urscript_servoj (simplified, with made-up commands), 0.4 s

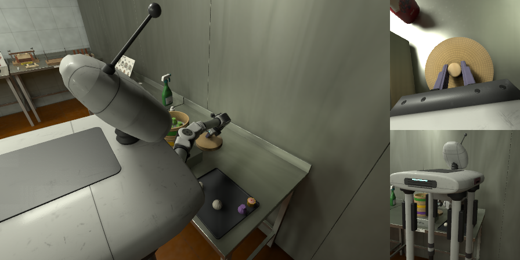R joints -55 92 107 45 111 78 90, 804 505 69, -5 56 -83, 100 9 0, 28. Torso joints 683. Base. Camera 91 -380 872, 46 69 -56, 83 -56 -1
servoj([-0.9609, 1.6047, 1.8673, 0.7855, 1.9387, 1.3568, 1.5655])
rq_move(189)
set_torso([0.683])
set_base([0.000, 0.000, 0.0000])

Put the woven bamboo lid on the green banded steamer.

servoj([-0.9759, 1.6724, 1.8440, 0.8128, 1.9058, 1.4098, 1.5913])
rq_move(255)
